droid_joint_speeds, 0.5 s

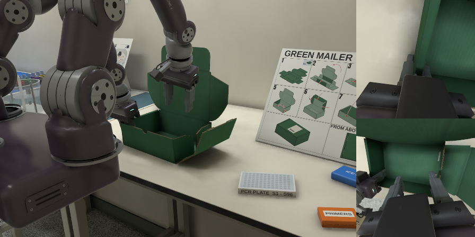R joints -12 23 8 111 29 26 -23, 463 -55 150, 19 26 -95, 20 -95 -22, 55. L joints -10 28 28 109 -14 5 20, 427 132 18, 18 -1 -98, -5 -100 0, 14. Torso joints 727. Base. Camera -295 -754 448, 69 65 -32, 67 -74 -6

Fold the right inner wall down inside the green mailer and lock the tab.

[0.72, -0.49, 0.25, 0.44, 0.86, -0.19, -1.16, 0.40, 0.00, 0.00, 0.00, 0.00, 0.00, 0.00, 0.00, 0.90, -0.001, 0.000, 0.000, 0.000]
